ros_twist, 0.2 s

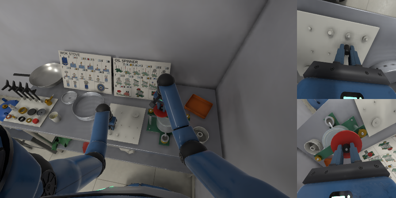R 559 15 238, 0 0 -100, 37 93 0, 24. L 475 335 34, -1 0 -100, 1 100 0, 18. Base. Camera 102 13 951, 58 10 -81, 17 -98 0

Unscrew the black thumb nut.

right_twist: {linear: {x: -0.002, y: -0.002, z: 0.001}, angular: {x: -0.01, y: -0.01, z: 2.21}}
right_gripper: {position: 0.000}
left_twist: {linear: {x: 0.000, y: 0.000, z: 0.000}, angular: {x: 0.00, y: 0.00, z: 0.00}}
left_gripper: {position: 0.000}
cmd_vel: {linear: {x: 0.000, y: 0.000}, angular: {z: 0.00}}
